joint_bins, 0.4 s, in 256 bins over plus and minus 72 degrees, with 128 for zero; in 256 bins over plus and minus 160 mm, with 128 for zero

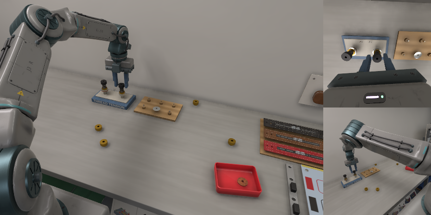R joints -31 65 -44 62 43 69 163, 711 126 917, -1 0 -100, 12 -99 0, 36. Torso joints 556. Base. Camera -73 -326 1435, 77 26 -58, 33 -94 3

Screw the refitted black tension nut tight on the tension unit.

131 126 135 128 121 125 93 85 128 128 128 128
